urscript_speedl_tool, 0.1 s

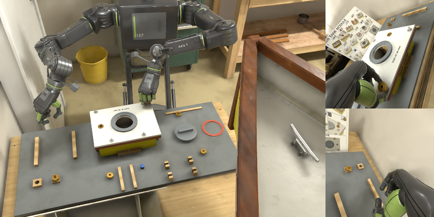R -425 907 851, 0 100 0, -69 0 -73, 10, tips 17 29 107, 17 65 108, 6 43 74, -10 40 66, -21 39 59. L -66 960 1024, 0 100 -1, 38 1 92, 10, tips 16 -29 124, 15 -64 125, 7 -44 68, -10 -40 60, -21 -39 54. Base. Camera 1095, 1 70 71, 100 -1 0

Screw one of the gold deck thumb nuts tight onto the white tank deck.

speedl(in_tool([0.000, 0.000, 0.000, 0.00, 0.00, 0.00]), a=5) # right
rq_move(228) # right
set_thumb([0.000, 0.000, 0.000]) # right
set_index([0.000, 0.000, 0.000]) # right
set_middle([0.000, 0.000, 0.000]) # right
set_ring([0.000, 0.000, 0.000]) # right
set_little([0.000, 0.000, 0.000]) # right
speedl(in_tool([0.000, 0.000, 0.000, 0.00, -0.03, 1.46]), a=5) # left
rq_move(255) # left
set_thumb([-0.003, -0.010, -0.002]) # left
set_index([0.000, 0.010, -0.008]) # left
set_middle([0.000, 0.000, -0.010]) # left
set_ring([0.000, 0.000, 0.000]) # left
set_little([0.000, 0.000, 0.000]) # left
set_base([0.000, 0.000, 0.00])
